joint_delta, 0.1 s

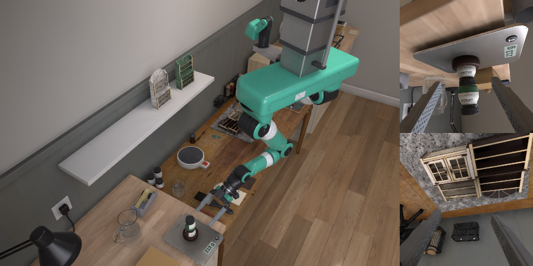R joints 6 51 29 0 -52 -6, 599 -266 164, 48 -5 -87, 1 100 -5, 80. L joints 92 -48 138 0 -35 0, -9 434 212, -3 82 -56, -100 -4 0, 80. Torso joints 444. Base. Camera -696 928 1395, 63 -43 -65, -56 -83 0

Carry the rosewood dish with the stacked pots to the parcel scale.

R500500500499500501500 L492487507488510514501 B500500500
